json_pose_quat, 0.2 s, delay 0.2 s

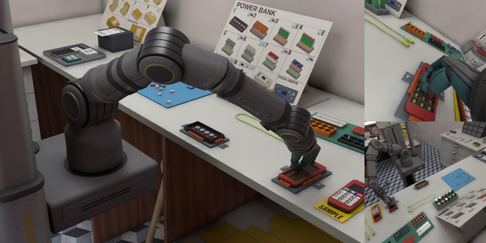R 452 -298 17, 3 27 -96, 99 -11 0, 0, tips 15 34 89, 16 42 91, 6 36 56. Base. Camera -417 -909 640, 57 70 -44, 77 -63 0
{"arm": {"position": [0.452, -0.298, 0.017], "rotation": [0.092, -0.736, -0.662, -0.104], "gripper": 0.000, "thumb": [0.015, 0.034, 0.089], "index": [0.016, 0.042, 0.091], "middle": [0.006, 0.036, 0.056]}, "base": [0.000, 0.000, 0.000]}

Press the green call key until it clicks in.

{"arm": {"position": [0.452, -0.299, 0.021], "rotation": [0.094, -0.736, -0.662, -0.104], "thumb": [0.016, 0.040, 0.087], "index": [0.017, 0.037, 0.088], "middle": [0.006, 0.037, 0.053]}}
